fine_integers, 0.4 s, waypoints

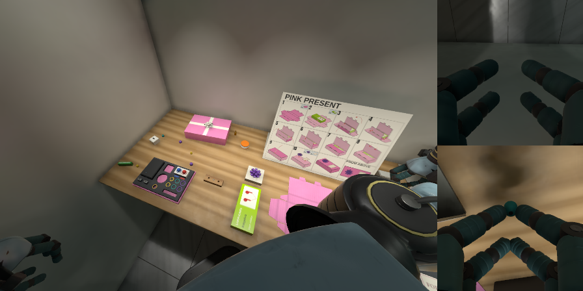R 12 -735 65, -6 13 -99, -91 -43 0, 7, tips 19 -11 131, 19 12 131, -19 6 130, -19 -6 130. L 337 329 109, 0 0 -100, -65 76 0, 20, tips 19 18 130, 19 -19 131, -19 -19 131, -19 19 131. Base. Head -29 49. Camera 119 -39 565, 58 -32 -75, -48 -88 0
1218,-73456,6482,-25811,16392,1889,698,1852,-1074,13111,1857,1244,13121,-1857,602,13003,-1857,-634,12998,33714,32861,10913,10952,-29417,-59,2037,1857,1797,13049,1857,-1860,13065,-1857,-1859,13100,-1857,1867,13093,0,0,0,-5002,8504

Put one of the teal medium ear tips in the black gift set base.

4576,-69721,17017,-25704,16472,1953,0,1852,-574,12918,1857,345,12801,-1857,31,12739,-1857,-32,12728,33693,32894,10902,10958,-29396,57,2054,1857,1795,13052,1857,-1956,13056,-1857,-1864,13095,-1857,1874,13089,3,20,3,-4994,8506
